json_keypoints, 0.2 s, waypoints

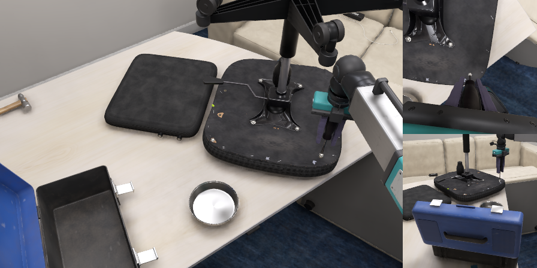R 683 -280 154, 0 1 -100, -74 -67 0, 32. Camera 239 413 1070, 56 -33 -76, -54 -84 -3
{"arm": {"points": [682.8, -280.2, 273.9, 701.9, -262.2, 154.0, 663.6, -297.0, 153.8]}}

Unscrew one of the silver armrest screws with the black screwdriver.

{"arm": {"points": [682.8, -280.2, 274.8, 688.7, -271.7, 154.8, 676.6, -287.6, 154.8]}}
